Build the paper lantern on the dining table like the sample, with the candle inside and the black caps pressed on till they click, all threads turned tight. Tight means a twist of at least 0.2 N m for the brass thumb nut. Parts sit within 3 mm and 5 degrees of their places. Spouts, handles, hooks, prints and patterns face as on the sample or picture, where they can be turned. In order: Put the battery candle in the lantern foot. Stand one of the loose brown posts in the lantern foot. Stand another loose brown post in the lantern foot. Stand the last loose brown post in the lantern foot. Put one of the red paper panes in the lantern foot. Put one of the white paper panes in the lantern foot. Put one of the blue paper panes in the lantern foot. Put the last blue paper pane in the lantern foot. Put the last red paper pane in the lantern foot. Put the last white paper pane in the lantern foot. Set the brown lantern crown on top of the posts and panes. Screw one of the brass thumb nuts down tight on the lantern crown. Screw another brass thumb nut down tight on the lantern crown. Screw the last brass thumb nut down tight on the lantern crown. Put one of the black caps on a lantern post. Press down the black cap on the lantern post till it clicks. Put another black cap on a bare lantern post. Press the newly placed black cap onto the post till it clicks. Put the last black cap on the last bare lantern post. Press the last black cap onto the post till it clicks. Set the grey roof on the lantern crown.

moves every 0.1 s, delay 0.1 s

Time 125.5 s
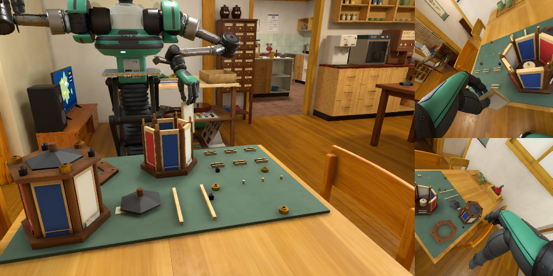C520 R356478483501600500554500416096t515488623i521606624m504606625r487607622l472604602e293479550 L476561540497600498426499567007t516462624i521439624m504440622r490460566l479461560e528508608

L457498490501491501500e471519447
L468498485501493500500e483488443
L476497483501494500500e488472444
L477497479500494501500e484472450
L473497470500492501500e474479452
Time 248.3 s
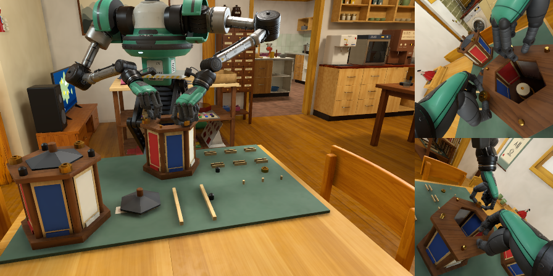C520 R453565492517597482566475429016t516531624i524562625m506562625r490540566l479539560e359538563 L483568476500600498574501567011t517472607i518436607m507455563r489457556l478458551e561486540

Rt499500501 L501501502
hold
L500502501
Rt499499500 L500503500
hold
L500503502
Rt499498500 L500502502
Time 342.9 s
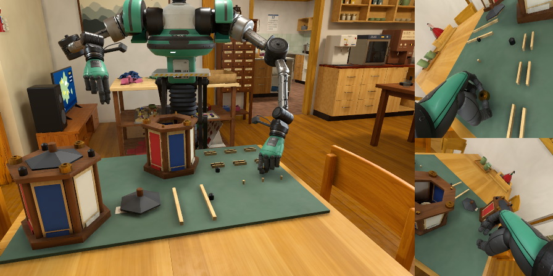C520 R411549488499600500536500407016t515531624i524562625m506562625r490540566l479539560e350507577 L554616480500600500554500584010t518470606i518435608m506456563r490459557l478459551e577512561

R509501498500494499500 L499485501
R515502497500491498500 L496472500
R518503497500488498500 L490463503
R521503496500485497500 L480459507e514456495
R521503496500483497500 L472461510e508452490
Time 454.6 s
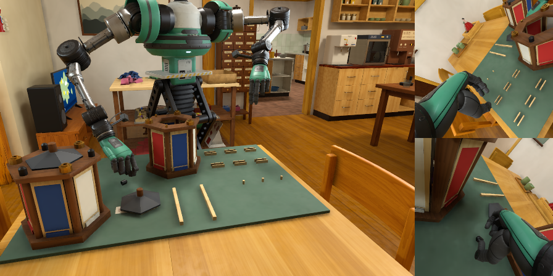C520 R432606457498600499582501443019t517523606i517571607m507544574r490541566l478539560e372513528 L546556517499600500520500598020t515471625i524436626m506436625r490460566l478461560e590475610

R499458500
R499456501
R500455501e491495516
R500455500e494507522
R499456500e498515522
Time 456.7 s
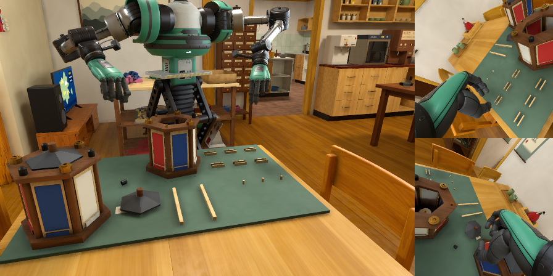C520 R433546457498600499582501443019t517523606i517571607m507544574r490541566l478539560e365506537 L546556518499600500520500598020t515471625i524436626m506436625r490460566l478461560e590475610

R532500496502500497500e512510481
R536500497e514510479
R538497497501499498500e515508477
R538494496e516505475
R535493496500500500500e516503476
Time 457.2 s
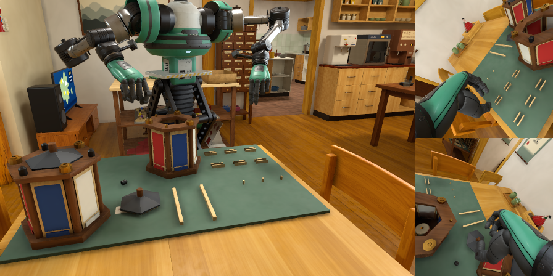C520 R450546455502600502582500443019t517523606i517571607m507544574r490541566l478539560e372511527 L546556517499600500520500598020t515471625i524436626m506436625r490460566l478461560e590475610

R531492496499501501500e514500479
R525493496498501501500e512498482
R519493497e509498486
R513495498499501500500e507499490
R508497498499501500500
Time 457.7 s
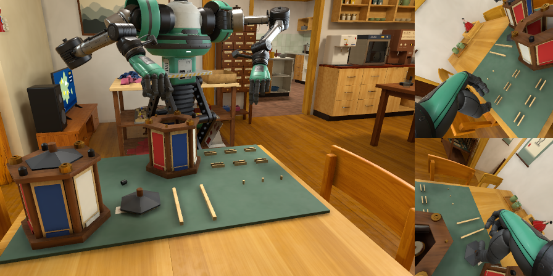C520 R464543453500600501582501443019t517523606i517571607m507544574r490541566l478539560e379510516 L546556518499600500520500598020t515471625i524436626m506436625r490460566l478461560e590475610

R503498499
hold
hold
hold
R495504503499500501500
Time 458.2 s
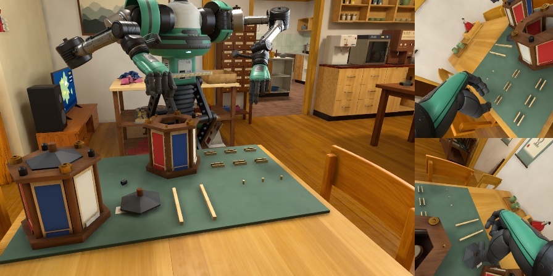C520 R466542452500600500581500442019t517523606i517571607m507544574r490541566l478539560e380510514 L546556518499600500520500598020t515471625i524436626m506436625r490460566l478461560e590475610

R488509507497500502500
R479516513495500504500
R472522518493500506500
R466527521491501507500
R462529520489501508500
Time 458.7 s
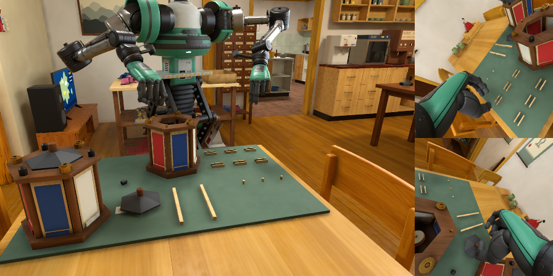C520 R457549458494599492581500442019t517523606i517571607m507544574r490541566l478539560e375514524 L546556517499600500520500598020t515471625i524436626m506436625r490460566l478461560e590475610

R460530517488501510500
R460531511488501511500
R463531497488501510500
R468531485488501510500
R478538481487501510500
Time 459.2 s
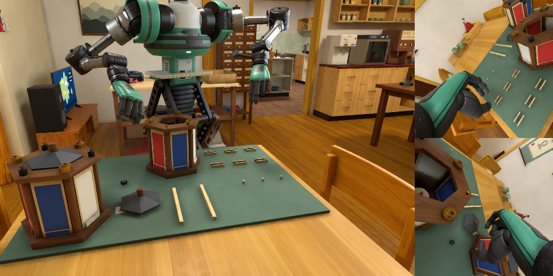C520 R436565461477593470580501441019t517523606i517571607m507544574r490541566l478539560e369519549 L546555518499600500520500598020t515471625i524436626m506436625r490460566l478461560e590475610

R487546484487500510500
R494551490488500509500
R498552495488500509500
R501550498489500508500
R502545499490500506500
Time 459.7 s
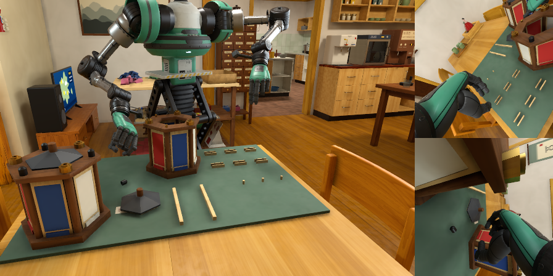C520 R429589455462579451580502440019t517523606i517571607m507544574r490541566l478539560e377529556 L546556518499600500520500598020t515471625i524436626m506436625r490460566l478461560e590475610

R502537500492500505500
R502529500495500503500
R502521500497500502500
R501514500
R501507501
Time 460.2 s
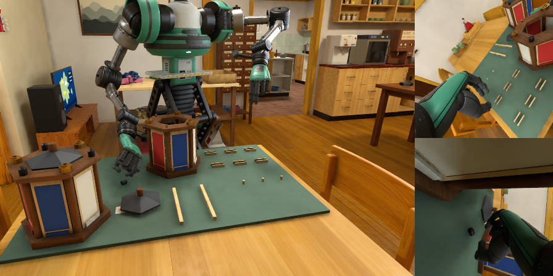C520 R429605454457570444580501440019t517523606i517571607m507544574r490541566l478539560e391540563 L546556518499600500520500598020t515471625i524436626m506436625r490460566l478461560e590475610

hold
R500500500
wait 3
R500501500500501500500
R500503500500502500500
R500504500501503499500
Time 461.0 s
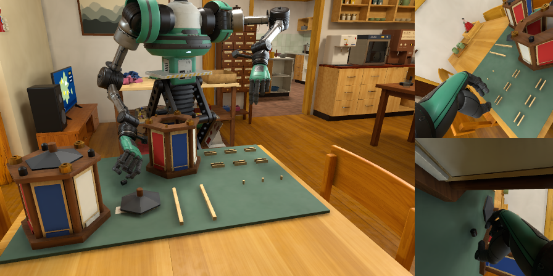C520 R429607454457570444580501440019t517523606i517571607m507544574r490541566l478539560e393541563 L546556518499600500520500598020t515471625i524436626m506436625r490460566l478461560e590475610

R500504499501503499500
R500504499501502499500
R499505499501502499500
R499505500
R500505500500501500500
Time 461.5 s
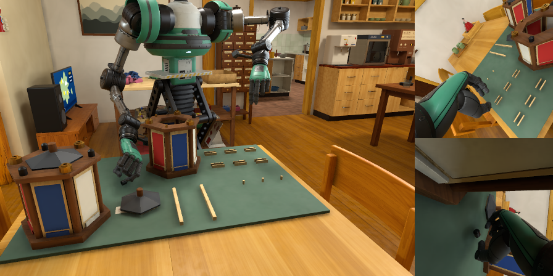C520 R429609454455572447577501436019t517523606i517571607m507544574r490541566l478539560e396543563 L546556518499600500520500598020t515471625i524436626m506436625r490460566l478461560e590475610

R500504500500501500500
R500504500
R500505500
R500505500
R500505500
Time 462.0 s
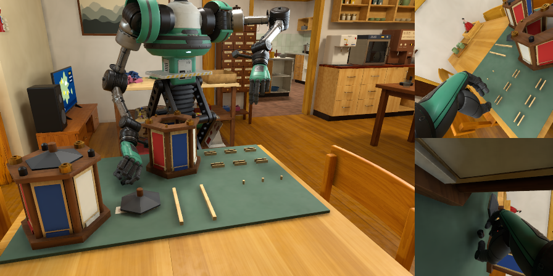C520 R429612454455572448576501435019t517523606i517571607m507544574r490541566l478539560e398544563 L546556518499600500520500598020t515471625i524436626m506436625r490460566l478461560e590475610

R500505500
R500505500
R500504500
R500500500
R500499500
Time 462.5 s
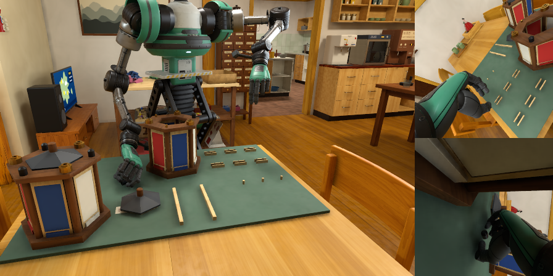C520 R429614454455572448576501435019t516523606i517571607m507544574r490541566l478539560e399544563 L546555518499600500520500598020t515471625i524436626m506436625r490460566l478461560e590475610

Rt500501500i500499500
Rt500501500
hold
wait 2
Rt500503500i500497500
Rt501504500i501495500
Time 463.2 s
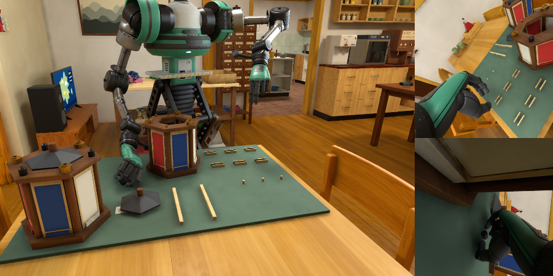C520 R429614454455572448576501435018t517524606i517570607m507544574r490541566l478539560e399544563 L546556518499600500520500598020t515471625i524436626m506436625r490460566l478461560e590475610

Rt501504500
R500499500i501495500
Rt500502500i500496500
Rt500502500i500496500
Rt500503500i500496500
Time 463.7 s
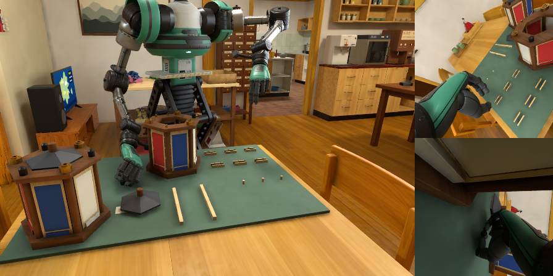C520 R429614454455572448576501435009t517529606i518562607m507544574r490541566l478539560e399544563 L546556518499600500520500598020t515471625i524436626m506436625r490460566l478461560e590475610

Rt500503500i500496500
Rt500504500i500495500
Rt500499500i500499500
Rt501502498i501497498m500500499r500500499l501501499
Rt501505497i501495497m500500497r500500497l501500497
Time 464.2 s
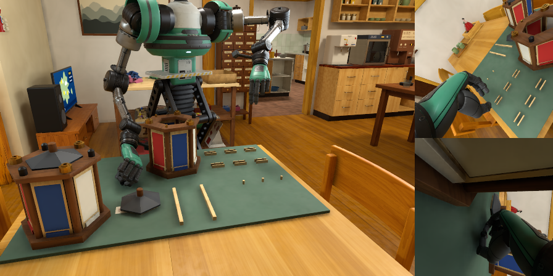C520 R429614454455572448576501435006t517531607i518559608m507544574r490541566l478539560e399544563 L546556518499600500520500598020t515471625i524436626m506436625r490460566l478461560e590475610

Rt501507497i501494497l501500497
Rt500506498i501493497m500500497r500500497l501500497
Rt500506498m500500497r500500497l501500497
Rm500500497
Rm500500497r500500497l500500498
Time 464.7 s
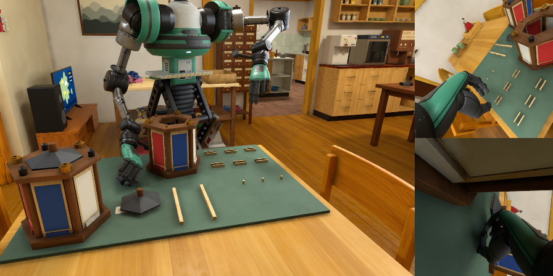C520 R429614454455572448576501435003t518533606i518559608m507544569r490540562l480539555e399544563 L546556518499600500520500598020t515471625i524436626m506436625r490460566l478461560e590475610

hold
Rm500500497r499500497l500501498
hold
Rm500500497r500501498
Rl500501499
hold
Rm500501499r499501499
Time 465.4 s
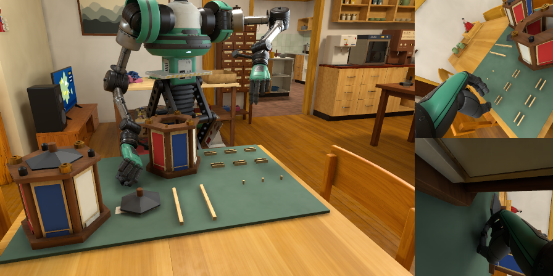C520 R429614454455572448576501435004t518533606i518559608m507545563r490542557l479541552e399544563 L546556518499600500520500598020t515471625i524436626m506436625r490460566l478461560e590475610

hold
Rl500501499
Rr500501499
R500498500
R500492500
R499485500501500499500
R499479500504500497500
R499475500507500494500
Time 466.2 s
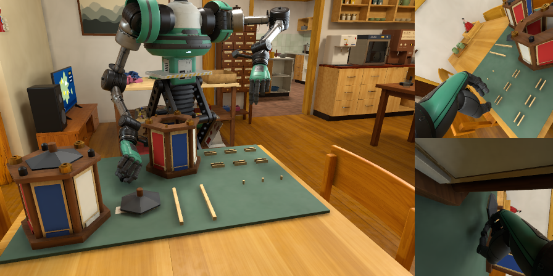C520 R428610454455573449576501435004t518533606i518559608m507545563r490542556l478542551e397543563 L546556518499600500520500598020t515471625i524436626m506436625r490460566l478461560e590475610

R501470499511500490500
R502467499513500488500
R505468501514500487500
R506469502515500487500
R508471502515500487500
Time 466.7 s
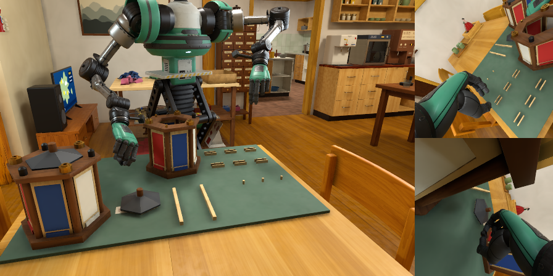C520 R431595455471589466576500435004t518533606i518559608m507545563r490542556l478542551e380531553 L546556517499600500520500598020t515471625i524436626m506436625r490460566l478461560e590475610

R510472502515500487500
R511474502515500487500
R512476503515500487500
R514478504514501487500
R515479505514501487500
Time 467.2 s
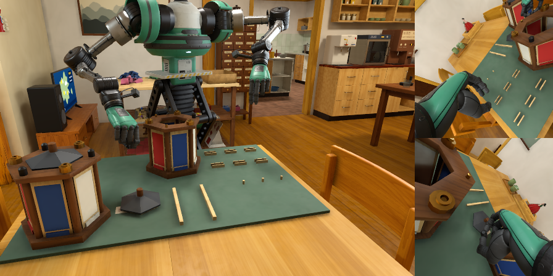C520 R437582457493599492576500435004t518533606i518559608m507545563r490542556l478542551e372520542 L546556518499600500520500598020t515471625i524436626m506436625r490460566l478461560e590475610

R516481505515500487500
R517482505515500486500
R518483505514500486500
R519484506514500487500
R520485507515500487500i501492496
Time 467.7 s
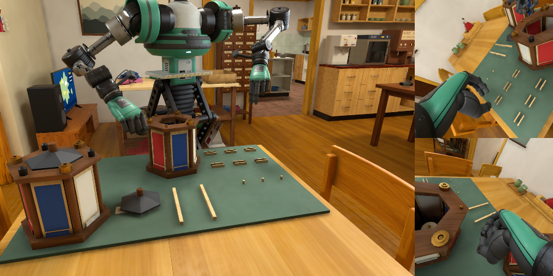C520 R447572461517597518575499434004t518533606i518559608m507545563r490542556l478542551e373519536 L546556518499600500520500598020t515471625i524436626m506436625r490460566l478461560e590475610

R520484507515500487500
R521485507514500487500
R521486508513500488500
R520489509511500489500
R519493509510500491500
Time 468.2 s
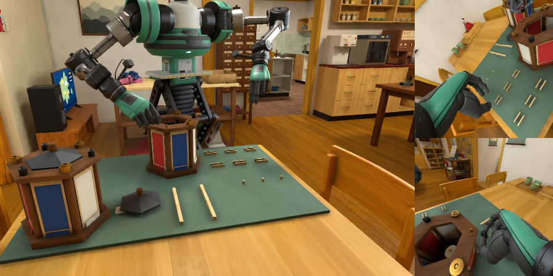C520 R459564466537583541575499433004t518533606i518559608m507545563r490542556l478542551e377522532 L546556518499600500520500598020t515471625i524436626m506436625r490460566l478461560e590475610

R517498509508500493500
R514502509507500494500
R510505507505500496500
R507506505502500497500
R503505503
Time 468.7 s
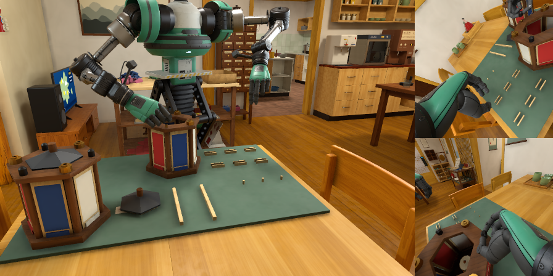C520 R467564470546573551574500433004t518533606i518559608m507545563r490542556l478542551e381526531 L546556518499600500520500598020t515471625i524436626m506436625r490460566l478461560e590475610

hold
hold
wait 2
R500500500500500501500
R501502500
R501503500499500502500
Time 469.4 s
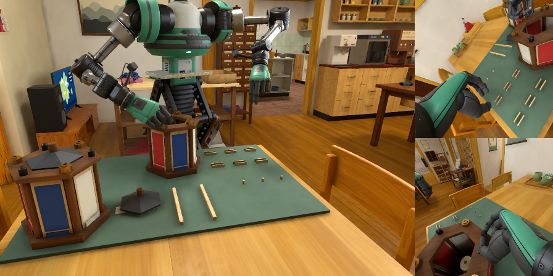C520 R467565471546573551574499433004t518533606i518559608m507545563r490542556l478542551e382527532 L546556518499600500520500598020t515471625i524436626m506436625r490460566l478461560e590475610

R501504500
R500505500499500501500
R500505500
R500505500
R500505500
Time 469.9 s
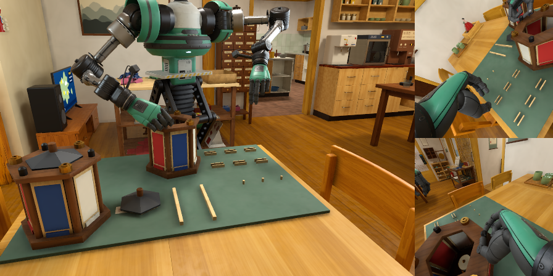C520 R467568471545574550574500433004t518533606i518559608m507545563r490542556l478542551e382527532 L546556518499600500520500598020t515471625i524436626m506436625r490460566l478461560e590475610

R500505500
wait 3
Rt500504498i501494497
Rt500501499i500498499
R500499500t500499500i500501500
Rt500498500i500501500
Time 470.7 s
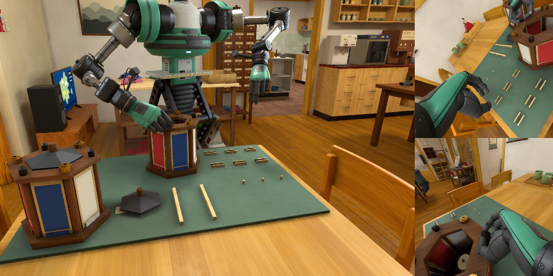C520 R467569471545574550574500433004t518533606i518559608m507545563r490542556l478542551e382528532 L546556518499600500520500598020t515471625i524436626m506436625r490460566l478461560e590475610

Rt500497500i500502500
R500500500t500497500i500502499
Rt499494500i499507500m500499502r500499502l500499501
Rt499493500i499509500m500499506r500499504l500498504
Rl500499503
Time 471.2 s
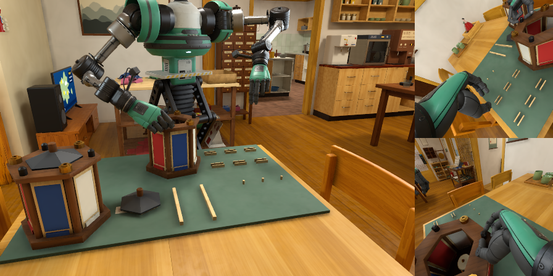C520 R467569471545574550574500433013t517527606i518565608m507544564r490542557l478541551e382528532 L546556518499600500520500598020t515471625i524436626m506436625r490460566l478461560e590475610

Rm500500506r500499506l501499505
Rm500500506
Rr500499505l500500503
Rr500500502l500500502
Rr500500502l500500502
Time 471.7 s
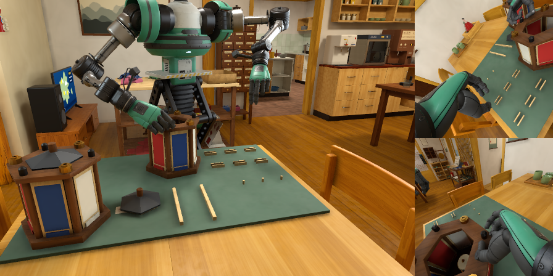C520 R467569471545574550574500433019t517523606i517570608m507544574r490540565l478540558e382528532 L546556518499600500520500598020t515471625i524436626m506436625r490460566l478461560e590475610

hold
hold
Rl501499501
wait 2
R500493500
R500485500
R500478500
R500476500e492489496
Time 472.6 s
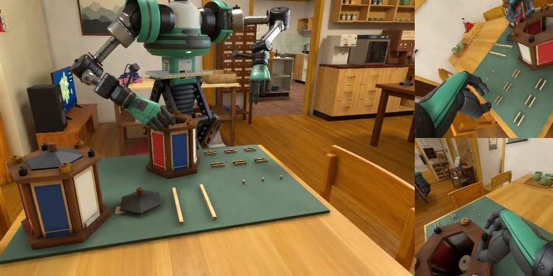C520 R468565471545574550574500433019t517523606i517570608m507544574r490540566l479539560e382527532 L546556518499600500520500598020t515471625i524436626m506436625r490460566l478461560e590475610

R500483500e494492497
R500492500
R500498500
hold
hold
R500494500
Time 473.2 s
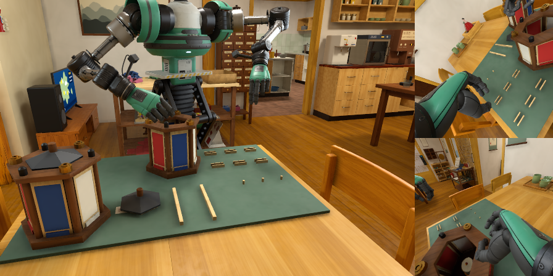C520 R468559471545574550574500433019t517523606i517570608m507544574r490540566l479539560e380524531 L546556518499600500520500598020t515471625i524436626m506436625r490460566l478461560e590475610

R500488500
R500480501
R499476501
R499478500500500501500
R500484500
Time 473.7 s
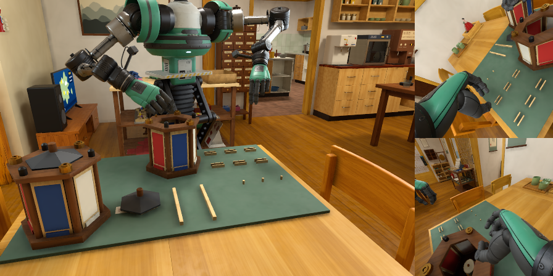C520 R468552471545574549574500433019t517523606i517570608m507544574r490540566l479539560e378522530 L546556518499600500520500598020t515471625i524436626m506436625r490460566l478461560e590475610

R500491500
hold
hold
hold
R501500500499500500500
R502500497495498504500
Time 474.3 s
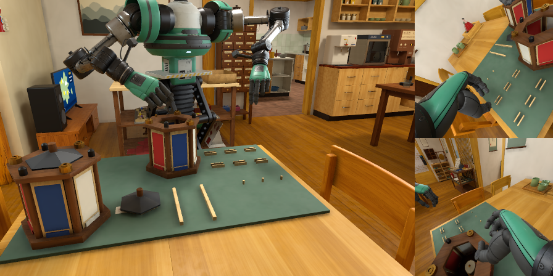C520 R468548471544575549574500433019t517523606i517570608m507544574r490540566l479539560e377521529 L546556518499600500520500598020t515471625i524436626m506436625r490460566l478461560e590475610

R504500492488496511500e502493487
R505498484481494517500e504490480
R504494477475494521500e505486476
R501489472472495521500e504482476
R498485472474497519500e503482479
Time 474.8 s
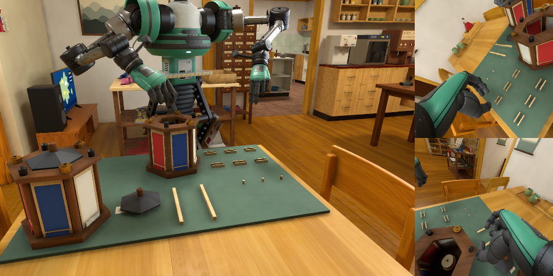C520 R468547462518595526580501440019t517523606i517570608m507544574r490540566l479539560e379517521 L546556518499600500520500598020t515471625i524436626m506436625r490460566l478461560e590475610

R496485477479498515500e502486485
R497489485487499509500
R499494494494500503500
hold
hold
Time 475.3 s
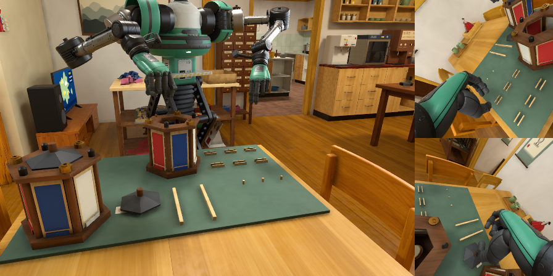C520 R466542452500600500581500442019t517523606i517570608m507544574r490540566l479539560e380510514 L546556518499600500520500598020t515471625i524436626m506436625r490460566l478461560e590475610

hold
Rt500500502i500502503m499500502
Rt501494510i500510511m499501514
R500500500t501482517i501523517m498516537
Rt501471514i503529512m499540546
Rt498472507i505520505m501553535
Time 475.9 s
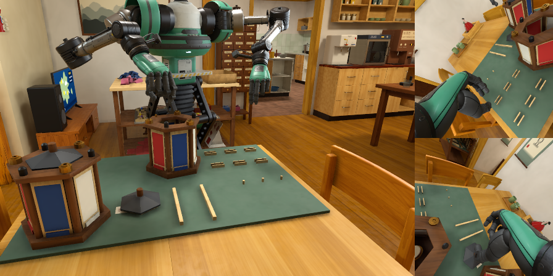C520 R466542452500600500581500442043t518511621i517589624m505550601r490540566l479539560e380510514 L546556518499600500520500598020t515471625i524436626m506436625r490460566l478461560e590475610

Ri506508500m502543514
Rt497493499i504504499m501527502
Rt499498499
hold
R500500501t500501501i501500500m500498500
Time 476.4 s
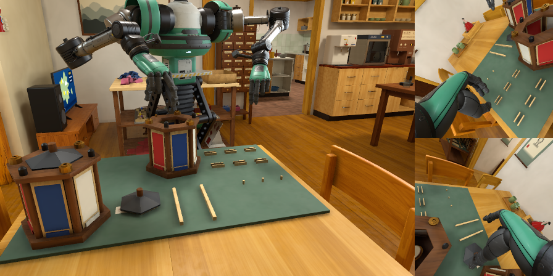C520 R466542452500600500581500442096t515488623i523602626m506605625r490540566l479539560e380510514 L546556518499600500520500598020t515471625i524436626m506436625r490460566l478461560e590475610

R501504505500498500500t500507501i500494500m500491500
R503508511500495500500t500512502i500491500m500488500
R506513519500490501500t500512501i500492499m500489500
R508517524499487501500t500510500i500491499m500488500
R508520525499486501500i500490500m500488500
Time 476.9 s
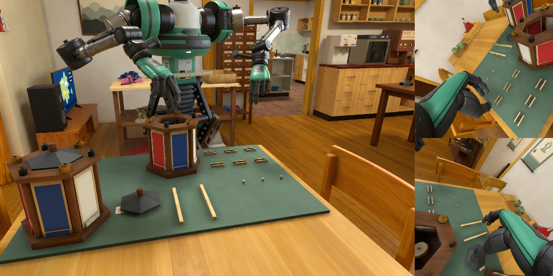C520 R468546458499600500587500450076t515501626i523592626m506593625r490540566l479539560e379511516 L546556518499600500520500598020t515471625i524436626m506436625r490460566l478461560e590475610

R507520523500486500500t500504498i500488500m500488500
R506519518500488500500t500508500i500488500m500488500
R504519513500491500500t500512500i500488500m500488500
R502517508500494500500t500512500i500488500m500488500
R501513503t500511500i500489500
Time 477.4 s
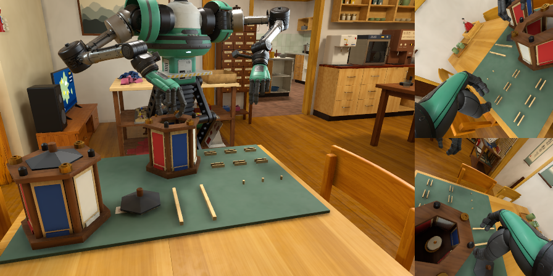C520 R471557468499600499595501470045t515513624i523574626m506573626r490540566l479539560e379514519 L546556518499600500520500598020t515471625i524436626m506436625r490460566l478461560e590475610

R501508501500499500500t500510500i500494500m500494500
Rt500510500i500497500
Rt500501499i500498499m500497499
Rt500504499i500496499m500496499r500500498l500501499
Rt499503500i501500500m501499500r500499500l500501500
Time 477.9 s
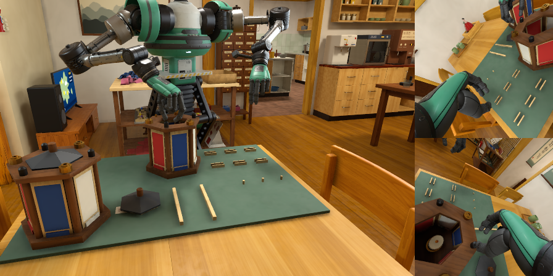C520 R471559468499600499596501471025t515524624i523564625m506565625r490540566l479539560e379515520 L546556518499600500520500598020t515471625i524436626m506436625r490460566l478461560e590475610

Rt500503500i500500501r499500500
Rt500507499i500498500m500498499r500500499l500500499
Rt500502500i500501500m500501500r500501500l500499500
Rr500500501
R499501500r500500501
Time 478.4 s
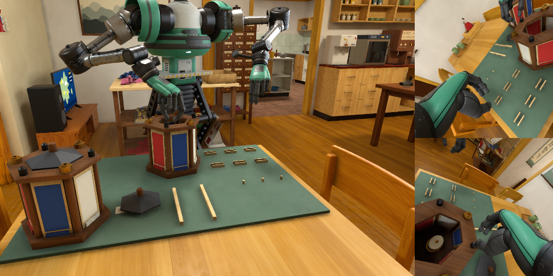C520 R471559468499600499596501471018t515530624i524563625m506563625r490540565l479539559e379515520 L546556518499600500520500598020t515471625i524436626m506436625r490460566l478461560e590475610

R499504499
R500505499
R500505500
R500506500500501500500
R499508500
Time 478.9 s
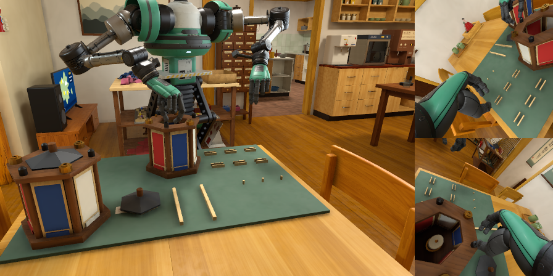C520 R471561468499600499596501471020t515529624i524565625m506565625r490540566l479539559e379516520 L546555518499600500520500598020t515471625i524436626m506436625r490460566l478461560e590475610

R499510500
R499512500t499498501
R500514500
R500516500
R499518499t499498502
